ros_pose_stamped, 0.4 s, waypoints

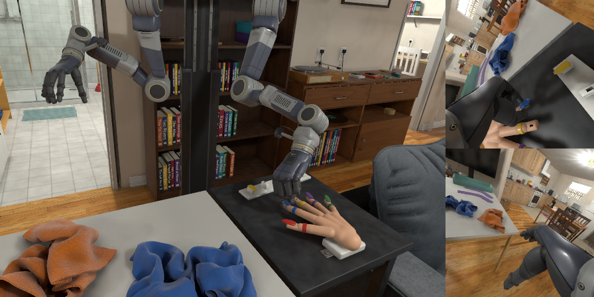R 227 -432 232, 36 15 -92, 87 -42 27, 96, tips 15 -12 123, 21 106 124, 4 106 125, -13 107 122, -28 104 102. L 553 163 41, 22 13 -97, -49 87 0, 7, tips 15 -31 124, 16 -62 126, 7 -43 68, -10 -41 61, -21 -40 55. Base. Camera 1216 -168 510, -89 19 -41, 18 98 6
right_pose: {position: {x: 0.2267, y: -0.4323, z: 0.2321}, orientation: {x: 0.819, y: 0.539, z: 0.194, w: 0.037}}
right_gripper: {position: 0.0960}
right_thumb: {thumb_x: 0.0149, thumb_y: -0.0120, thumb_z: 0.1231}
right_index: {index_x: 0.0211, index_y: 0.1056, index_z: 0.1242}
right_middle: {middle_x: 0.0039, middle_y: 0.1063, middle_z: 0.1253}
right_ring: {ring_x: -0.0125, ring_y: 0.1067, ring_z: 0.1216}
right_little: {little_x: -0.0282, little_y: 0.1043, little_z: 0.1022}
left_pose: {position: {x: 0.5526, y: 0.1632, z: 0.0407}, orientation: {x: -0.250, y: 0.960, z: 0.033, w: 0.124}}
left_gripper: {position: 0.0068}
left_thumb: {thumb_x: 0.0148, thumb_y: -0.0307, thumb_z: 0.1243}
left_index: {index_x: 0.0156, index_y: -0.0615, index_z: 0.1256}
left_middle: {middle_x: 0.0065, middle_y: -0.0434, middle_z: 0.0683}
left_ring: {ring_x: -0.0096, ring_y: -0.0411, ring_z: 0.0607}
left_little: {little_x: -0.0210, little_y: -0.0403, little_z: 0.0547}
base: {forward: 0.0000, left: 0.0000, turn_left: 0.000}

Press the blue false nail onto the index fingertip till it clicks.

right_pose: {position: {x: 0.2268, y: -0.4324, z: 0.2320}, orientation: {x: 0.819, y: 0.539, z: 0.195, w: 0.037}}
left_pose: {position: {x: 0.5518, y: 0.1634, z: 0.0538}, orientation: {x: -0.245, y: 0.961, z: 0.008, w: 0.126}}
left_gripper: {position: 0.0006}
left_thumb: {thumb_x: 0.0148, thumb_y: -0.0375, thumb_z: 0.1243}
left_index: {index_x: 0.0162, index_y: -0.0534, index_z: 0.1258}
left_middle: {middle_x: 0.0065, middle_y: -0.0434, middle_z: 0.0743}
left_ring: {ring_x: -0.0096, ring_y: -0.0400, ring_z: 0.0657}
left_little: {little_x: -0.0210, little_y: -0.0393, little_z: 0.0597}
